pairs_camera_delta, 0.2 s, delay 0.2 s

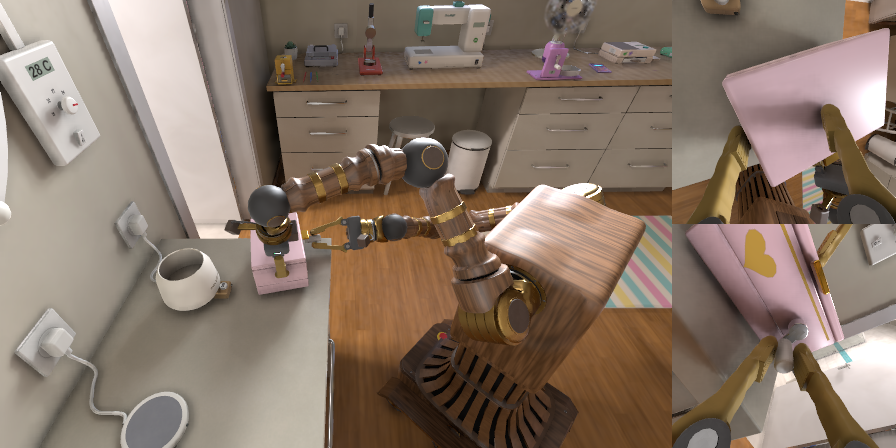R -52 38 905, -99 14 -6, -14 -99 2, 17. L -128 67 776, -6 47 88, -19 -87 45, 78. Camera 654, -2 -76 -65

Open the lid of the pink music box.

R: position x=+1 y=+7 z=+5 rotation rx=+3.0 ry=-0.5 rz=-1.0 grip=-16 | L: position x=+15 y=-23 z=-24 rotation rx=-3.2 ry=-0.3 rz=+0.4 grip=+14
